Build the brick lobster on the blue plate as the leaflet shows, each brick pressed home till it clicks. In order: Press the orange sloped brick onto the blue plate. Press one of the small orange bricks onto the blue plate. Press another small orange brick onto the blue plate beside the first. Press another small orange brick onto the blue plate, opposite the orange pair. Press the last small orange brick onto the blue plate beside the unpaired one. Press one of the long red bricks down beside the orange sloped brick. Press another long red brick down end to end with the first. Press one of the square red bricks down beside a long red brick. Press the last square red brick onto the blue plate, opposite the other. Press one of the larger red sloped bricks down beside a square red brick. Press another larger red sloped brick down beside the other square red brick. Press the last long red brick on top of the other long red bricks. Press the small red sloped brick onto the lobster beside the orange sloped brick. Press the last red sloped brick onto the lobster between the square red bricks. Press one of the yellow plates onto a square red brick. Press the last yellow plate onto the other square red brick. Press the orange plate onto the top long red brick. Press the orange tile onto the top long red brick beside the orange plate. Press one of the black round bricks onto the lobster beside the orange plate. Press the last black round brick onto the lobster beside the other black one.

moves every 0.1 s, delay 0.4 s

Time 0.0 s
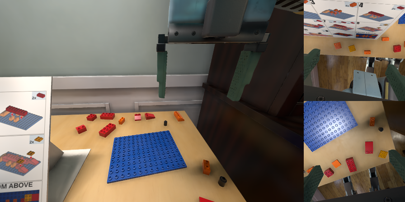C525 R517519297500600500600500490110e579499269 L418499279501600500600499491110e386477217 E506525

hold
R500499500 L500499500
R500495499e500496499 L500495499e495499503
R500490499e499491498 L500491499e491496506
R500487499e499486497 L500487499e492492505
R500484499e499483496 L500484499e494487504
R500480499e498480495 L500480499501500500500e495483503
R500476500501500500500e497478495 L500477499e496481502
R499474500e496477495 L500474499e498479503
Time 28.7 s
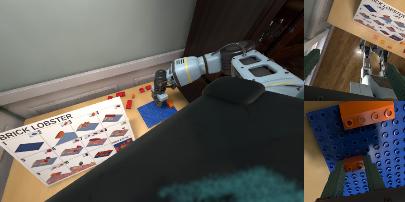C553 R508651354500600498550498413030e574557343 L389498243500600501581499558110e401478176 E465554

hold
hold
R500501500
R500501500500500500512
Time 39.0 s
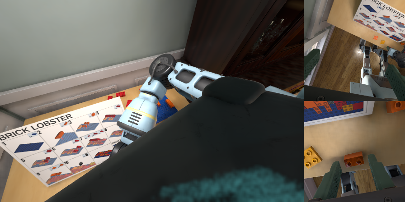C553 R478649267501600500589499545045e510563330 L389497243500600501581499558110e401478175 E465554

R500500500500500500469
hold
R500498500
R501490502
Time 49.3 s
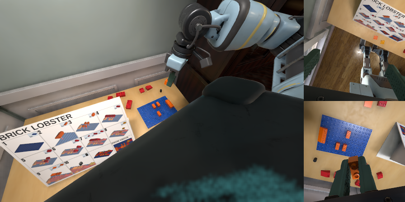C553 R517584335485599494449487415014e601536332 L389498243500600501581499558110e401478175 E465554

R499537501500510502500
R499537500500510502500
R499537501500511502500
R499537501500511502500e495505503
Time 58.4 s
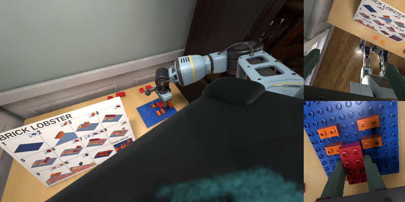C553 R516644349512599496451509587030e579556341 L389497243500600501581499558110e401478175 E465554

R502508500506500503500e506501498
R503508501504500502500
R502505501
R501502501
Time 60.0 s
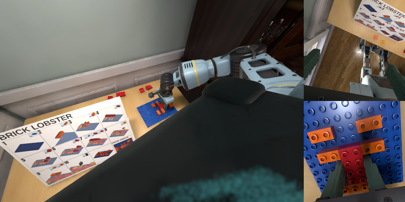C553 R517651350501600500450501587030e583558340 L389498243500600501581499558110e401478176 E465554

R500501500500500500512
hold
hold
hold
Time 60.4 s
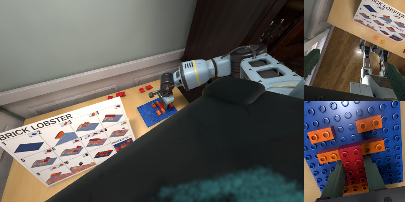C553 R517651350501600500450501587030e583558340 L389497243500600501581499558110e401478176 E465554

R500498499
R500490499
R500480499499499500511
R503474491497491499500
R506473480496482498500
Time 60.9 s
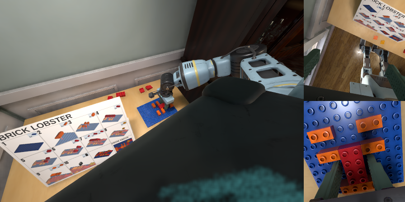C553 R517651350501600500450501587042e583558340 L389497243500600501581499558110e401478175 E465554

R509475471495476499500
R512477467495472501500e517487494
R516482464496470503500
R518488462496470505500
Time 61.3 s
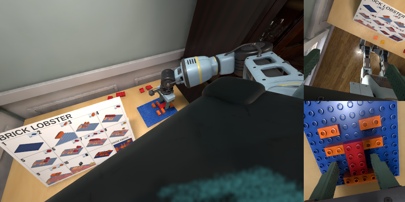C553 R518644349501600498445503584053e586555339 L389497243500600501581499558110e401478175 E465554

R518499459496470505500
R515510459496470504500
R512516460496469502500
R510518461495470500500
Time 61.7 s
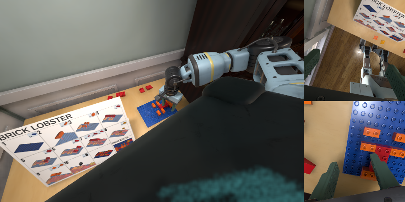C553 R523634335502600492417506555053e593551336 L389497243500600501581499558110e401478175 E465554

R509517462494471500500e491507505
R508516465495473501500
R506514475496481501500
R504513484497489500500
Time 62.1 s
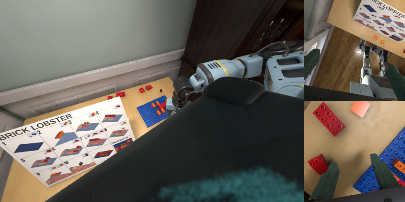C553 R530637315502599486400503506053e599553333 L389497243500600501581499558110e401478176 E465554

R502508493499495500500
hold
hold
R499506499500500500492
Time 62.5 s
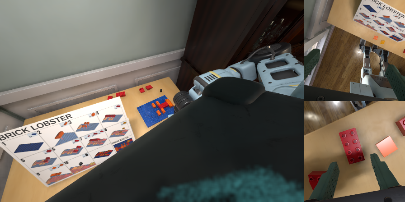C553 R533643303506598481403501474053e596556334 L389497243500600501581499558110e401478175 E465554

R498513499
R499515499
R499513500
R500509500
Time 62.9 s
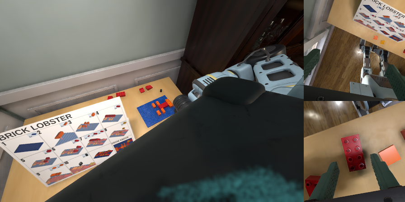C553 R534645301507598480405501470053e595557334 L389497243500600501581499558110e401478175 E465554

R500503500500500500460
R500500500500500500460
R500500501500500500469
hold
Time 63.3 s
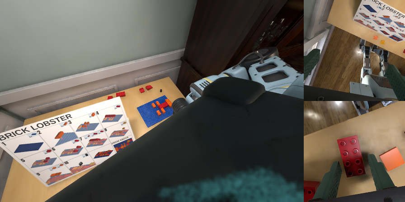C553 R533651300507598480405501469045e592560335 L389497243500600501581499558110e401478175 E465554

R500498500500499500500
R497490501500498500500
R493482503500494500500
R481483508499482501500e479491512
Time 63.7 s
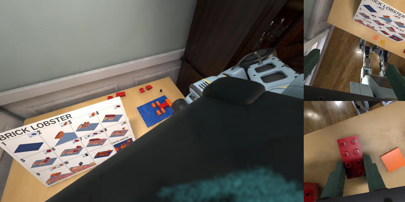C553 R533651301507598480405501469030e592560335 L389497243500600501581499558110e401478175 E465554

R470489514498470501500
R465494517498464500500
R464496516498462500500
R465496517498462500500
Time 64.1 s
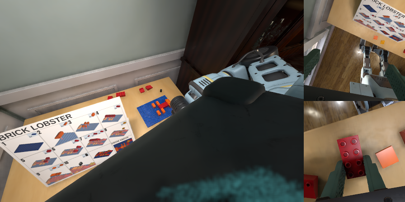C553 R531646302508598480408500462030e592559336 L389497243500600501581499558110e401478176 E465554

R467496519498463500500e456494508
R469495524498463500500e460491506
R473494529498462499500
R480494533498462499500
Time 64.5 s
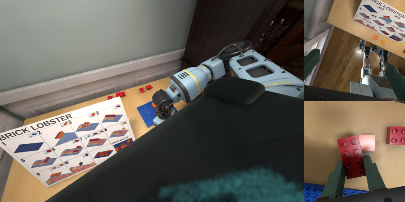C553 R514644310519597485446497416030e568557344 L389497243500600501581499558110e401478175 E465554

R485493537498462499500
R492494541498462498500
R498496541499465498500
R501504531500476499500e498494500
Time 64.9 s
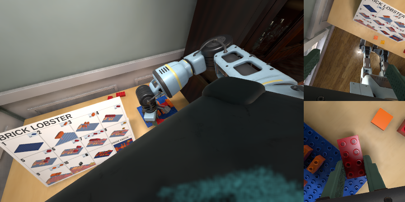C553 R503642320525596493492494400030e556554345 L389497243500600501581499558110e401478175 E465554

R502511519500488500500
R501509509500495500500
hold
R499500500
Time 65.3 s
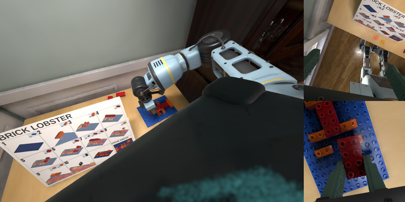C553 R500641338529596505545491411030e551550346 L389497243500600501581499558110e401478175 E465554

hold
R500500500
hold
R500504500
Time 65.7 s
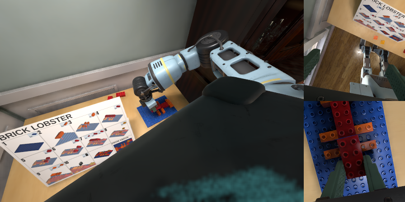C553 R500643341528596506550491414030e551551346 L389498243500600501581499558110e401478175 E465554

R500510501
R500511502
R499507503
R498503503501501500500
R500504502504500502500
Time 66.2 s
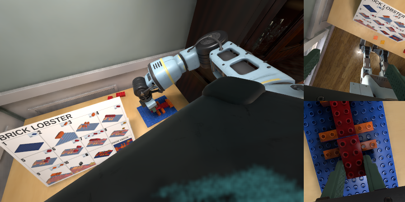C553 R500644341528596506549491413030e550552346 L389498243500600501581499558110e401478176 E465554

R501505501506500503500
R502507500505500503500
R502506500
R502503500
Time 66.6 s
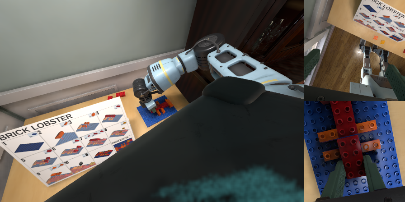C553 R500647342528596507549492413030e549554345 L389498243500600501581499558110e401478176 E465554

R502502501500500501500
R502504501499500502500
R502507501497500504500
R502514501496500506500
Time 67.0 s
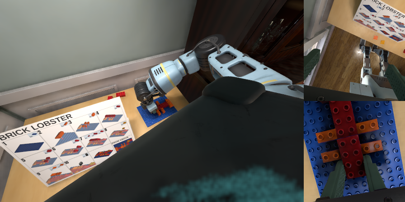C553 R500649342525596513549499413030e551554346 L389498243500600501581499558110e401478176 E465554

R502517501497500506500
hold
R502511500499500501500
R502505500500500499500
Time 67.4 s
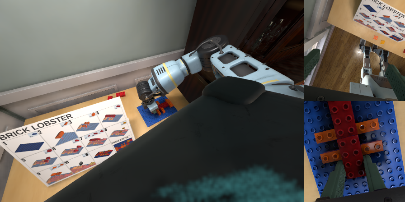C553 R501650342520597510549499413030e553555346 L389498243500600501581499558110e401478176 E465554

R502502500
R502501500
hold
R501501500
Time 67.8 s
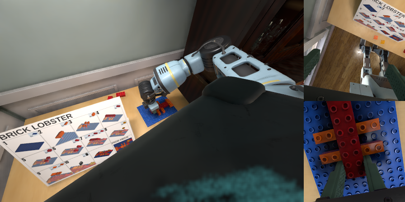C553 R501651342517598509549499413030e556555346 L389498243500600501581499558110e401478176 E465554

hold
R500501500500500499512
hold
hold
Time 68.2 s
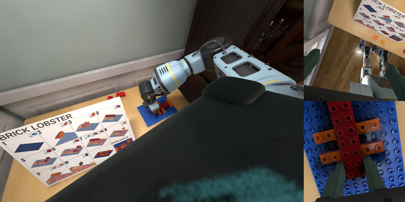C553 R501651342517598509549499413030e556555345 L389498243500600501581499558110e401478176 E465554

hold
R500495500
R500485500
R501475497500495500500
R502468490499485501500e511479502
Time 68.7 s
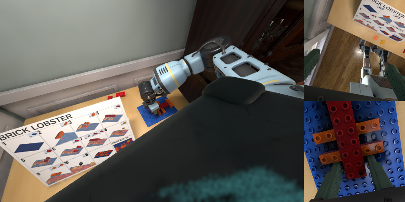C553 R501651342518598509549499413042e556555345 L389498243500600501581499558110e401478175 E465554

R502472481498477502511e512480501
R503484472498471503500e510489500
R503496466497468503500e506496500
R504503464497468502500
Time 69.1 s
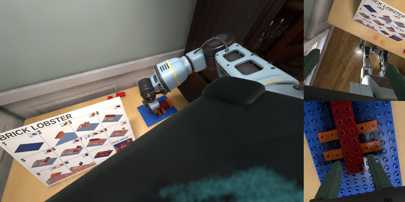C553 R501645341518598510552499414042e558552346 L389498243500600501581499558110e401478175 E465554

R503505465497468501500
R504507464496467501500
R504507463495468501500
R505506463496468500500e491502501
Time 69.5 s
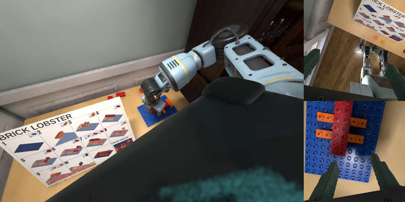C553 R502637330509599512582499443053e562546346 L389497243500600501581499558110e401478176 E465554

R505506464496468500500e487503500
R505506464496468499500e490513499
R505506463496468499500e489516499
R505506462496469499500
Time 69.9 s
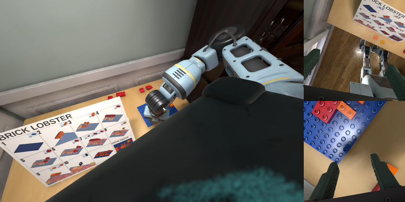C553 R504639314502600508599499488053e561548346 L389497243500600501581499558110e401478175 E465554

R505508468497476498500
R504511477498486499500
R502510486499494500500
R501505495
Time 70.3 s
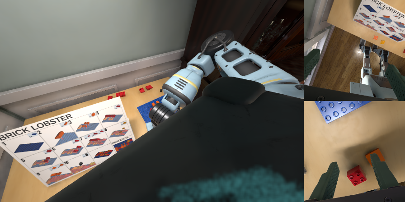C553 R506642298500600503593499536053e556552346 L389498243500600501581499558110e401478175 E465554

hold
hold
R500500500
R500504500500500500492
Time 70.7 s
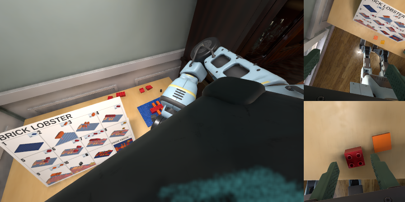C553 R508646287501600499581500558053e548557345 L389497243500600501581499558110e401478176 E465554

R502509501e503508498
R502513502e506513497
R501514501e507515497
R500511500e505513497
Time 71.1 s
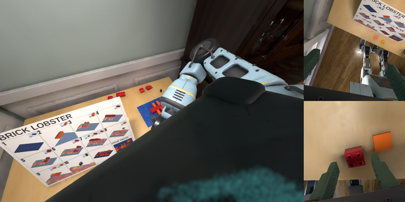C553 R508646288500600499581500558053e548557345 L389497243500600501581499558110e401478176 E465554

R500505500
R499501500500500500460
R499500500500500500460
R500500500500500500469
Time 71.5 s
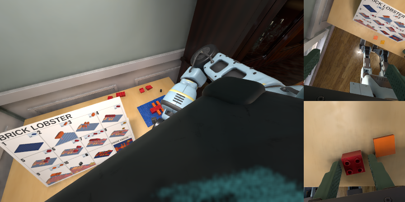C553 R509651288501600499581500558045e550562344 L389497243500600501581499558110e401478175 E465554

hold
R500495502
R499487505
R496483518503501499500
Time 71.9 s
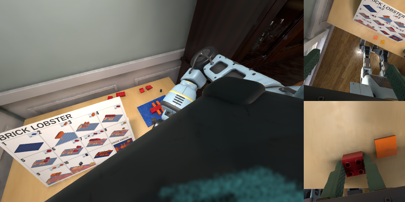C553 R509652288501600499581500558030e551564343 L389497243500600501581499558110e401478175 E465554

R493484537506503498500
R490488553508504498500
R489489559509504498500
R489490560510504498500e504479502
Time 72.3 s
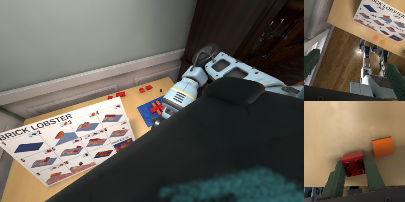C553 R508648290501600500581499558030e552562344 L389497243500600501581499558110e401478175 E465554

R489490559509504498500e501481501
R491494549507504498500
R494502531504502499500
R497506515
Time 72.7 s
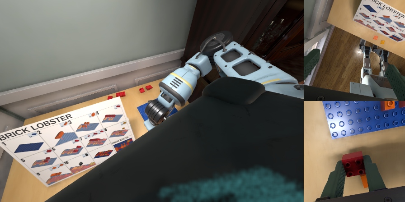C553 R504643313504599512584490553030e556552346 L389497243500600501581499558110e401478175 E465554

R499503505501500500500
hold
hold
hold
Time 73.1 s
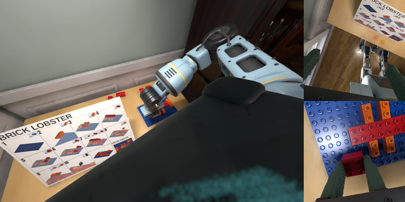C553 R500642331507598520586484548030e556547346 L389498243500600501581499558110e401478175 E465554

R500511500
R500520500
R500518500
R500510500
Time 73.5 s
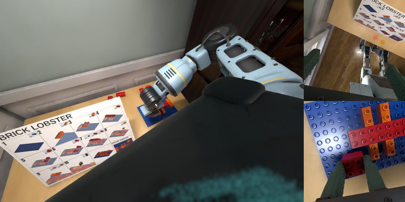C553 R500643331507598521586484548030e556547346 L389498243500600501581499558110e401478176 E465554

R499504501
R498501503
R500500504
R503500503
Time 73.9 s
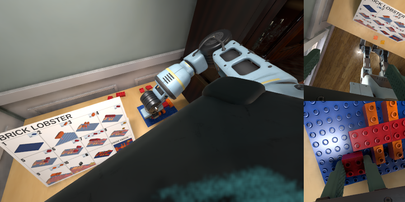C553 R500649331507598521586484548030e554552346 L389498243500600501581499558110e401478175 E465554

R503502503494500502500
R502505502488500503500
R502510502486500504500
R501514501487500504500
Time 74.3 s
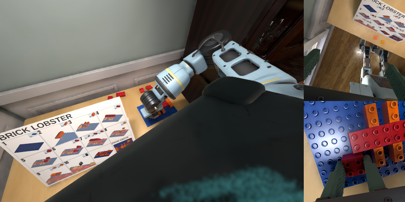C553 R500649333507598521586484548030e554552346 L389498243500600501581499558110e401478175 E465554

R501514501492500502500
R501512501
R501507501
R501503500
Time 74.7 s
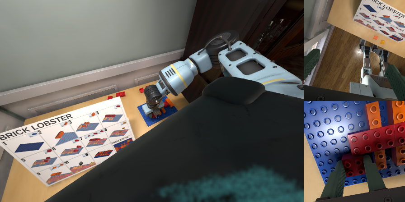C553 R500651334502600504587496550030e560551346 L389498243500600501581499558110e401478176 E465554

R501502500
hold
hold
hold
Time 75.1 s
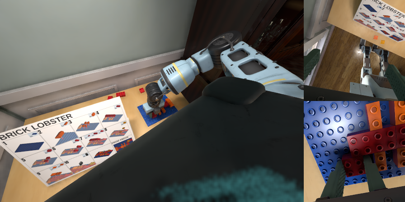C553 R501651333501600499587500550030e562552346 L389498243500600501581499558110e401478176 E465554

R501501500500500500510
R501501500500500500509
R500501500
hold
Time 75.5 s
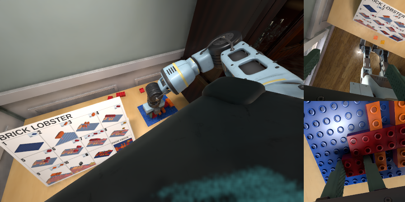C553 R501651333501600500587500550030e562552346 L389498243500600501581499558110e401478176 E465554

R500498500
R500489500e501491501
R500476502e504484501
R498464511
R496457523
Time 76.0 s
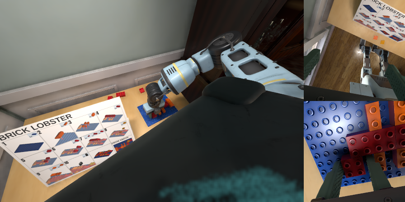C553 R501651333501600500587500550039e562552345 L389498243500600501581499558110e401478175 E465554

R492463539500500500500
R490474550
R492484543500500500500
R494490530
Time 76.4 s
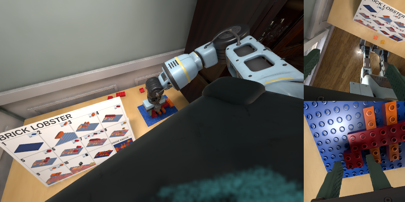C553 R501641335501600500587500549039e565545346 L389497243500600501581499558110e401478175 E465554

R497497515e497496500
R499499505
hold
hold
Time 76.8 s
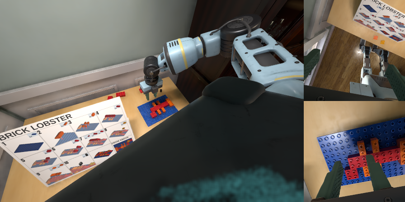C553 R497629353500600500587500549039e566540345 L389497243500600501581499558110e401478175 E465554

hold
hold
B501500505
B506503519
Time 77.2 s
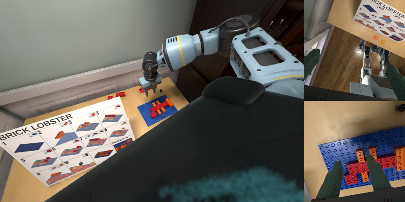C553 R496628357500600500587500549039e564540346 L389498243500600501581499558110e401478176 E465554

B512506537
B516509550
B518510555
B516509550
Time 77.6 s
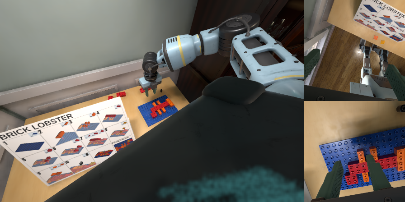C553 R496628357500600500587500549039e565540345 L389498243500600501581499558110e400478176 E465554

B511506535
B505502516
hold
hold
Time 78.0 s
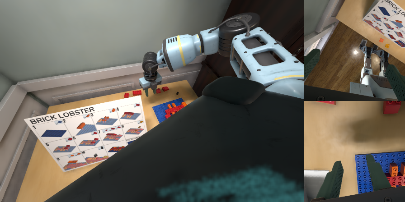C553 R496628357501600500587500549039e568540344 L389498243500600501581499558110e401478177 E465554

hold
hold
hold
hold
